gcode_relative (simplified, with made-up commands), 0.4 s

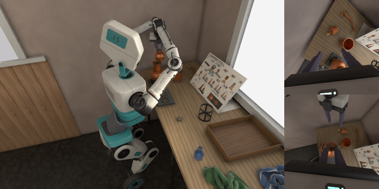R 429 140 340, 30 38 -87, 78 -63 0, 22. L 553 285 242, 13 -19 -97, 38 -89 23, 85. Base. Camera -290 -911 914, 35 70 -62, 87 -50 -6

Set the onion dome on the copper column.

T1 G91 G1 X-9.7 Y20.2 Z-20.2 A0.2 B-0.4 C3.2 S0.3
